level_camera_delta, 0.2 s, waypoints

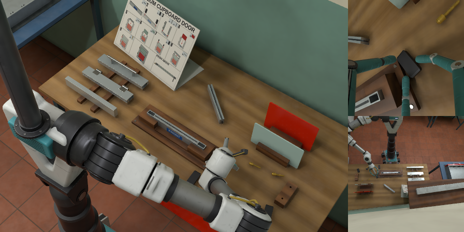R 189 1532 989, 13 79 60, -18 61 -77, 44, tips 0 -28 200, 25 14 200, -25 14 200. Base. Camera 1569, 0 79 61, 100 0 0

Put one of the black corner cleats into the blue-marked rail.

R508508502500500499499t500500500i500500500m500500500 B500500500
